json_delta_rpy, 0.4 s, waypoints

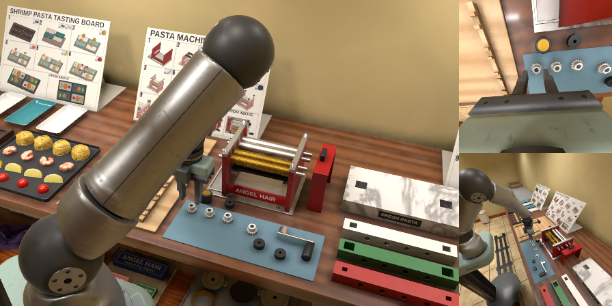R 450 -6 52, 0 1 -100, 0 -100 -1, 31. Base. Camera -286 -372 777, 76 28 -59, 35 -94 2

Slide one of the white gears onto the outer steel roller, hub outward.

{"arm": {"position": {"x": 1.1, "y": -2.6, "z": -26.5}, "rotation": {"roll": -0.5, "pitch": 0.2, "yaw": 0.0}}, "base": {"forward": 0.1, "left": -0.1, "turn_left": 0.0}}
